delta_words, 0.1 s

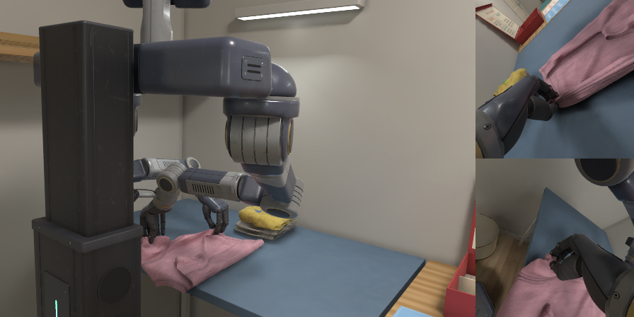R -239 430 1132, 1 100 2, -59 -1 81, 0, tips 16 46 121, 24 56 125, 4 57 125, -13 52 122, -28 54 109. L -61 465 1333, 7 100 0, -85 6 52, 0, tips 14 -48 121, 23 -56 126, 4 -55 125, -12 -49 122, -28 -52 110. Base. Camera 484, 1 16 99, 100 -4 0

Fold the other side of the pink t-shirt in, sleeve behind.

R right 11 up 9 near 7 tipaway 1 ccw 3 tipleft 1t504525486i496482492m501492496r500500500l500500500 L up 1t505476486i497519491m501510495r500500500l500500500 B500500500
